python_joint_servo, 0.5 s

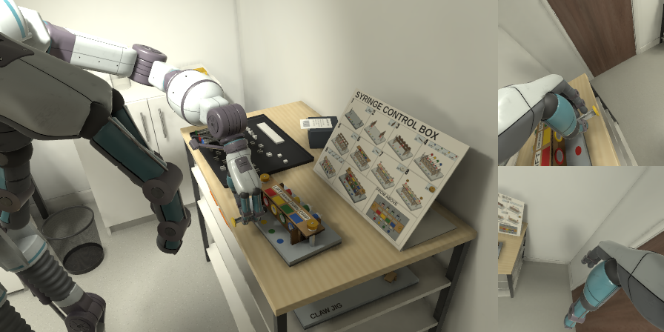R joints 76 68 -35 119 -109 96 -139, 591 -364 534, 0 0 -100, 100 0 0, 119, tips 21 -14 152, 30 130 154, 6 130 155. L joints 51 54 -61 107 67 -48 -11, 603 179 75, 0 -1 -100, -58 81 -1, 13, tips 21 -40 153, 33 -74 155, 9 -74 155. Torso joints 557. Base. Camera 769 -581 729, -16 82 -54, 99 14 -7
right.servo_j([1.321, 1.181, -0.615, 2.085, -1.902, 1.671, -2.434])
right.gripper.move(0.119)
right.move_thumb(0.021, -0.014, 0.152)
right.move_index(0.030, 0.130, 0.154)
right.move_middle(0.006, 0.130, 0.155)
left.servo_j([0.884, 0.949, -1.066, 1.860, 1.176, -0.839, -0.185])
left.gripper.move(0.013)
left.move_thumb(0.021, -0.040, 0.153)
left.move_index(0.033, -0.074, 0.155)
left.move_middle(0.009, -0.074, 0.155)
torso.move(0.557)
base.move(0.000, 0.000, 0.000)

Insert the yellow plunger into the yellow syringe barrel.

right.servo_j([1.321, 1.181, -0.615, 2.086, -1.902, 1.671, -2.434])
left.servo_j([0.897, 0.929, -1.070, 1.791, 1.220, -0.847, -0.257])
left.gripper.move(0.000)
left.move_thumb(0.021, -0.046, 0.152)
left.move_index(0.033, -0.070, 0.154)
left.move_middle(0.009, -0.070, 0.153)
